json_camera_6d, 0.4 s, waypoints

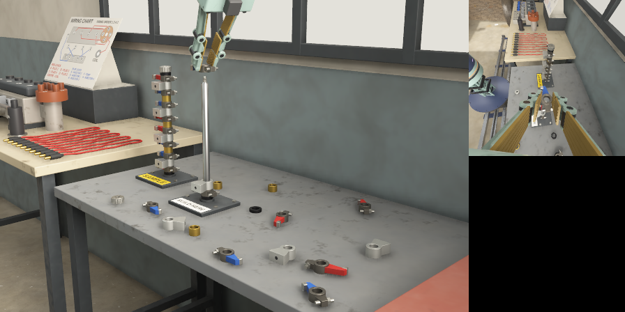R -71 -238 1406, -26 67 70, 89 -12 44, 28. Camera 1227, -1 -97 -26
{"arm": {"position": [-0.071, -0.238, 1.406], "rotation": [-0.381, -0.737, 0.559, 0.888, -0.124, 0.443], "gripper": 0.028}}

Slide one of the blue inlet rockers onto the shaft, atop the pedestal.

{"arm": {"position": [-0.070, -0.098, 1.442], "rotation": [-0.381, -0.737, 0.559, 0.888, -0.124, 0.443], "gripper": 0.018}}
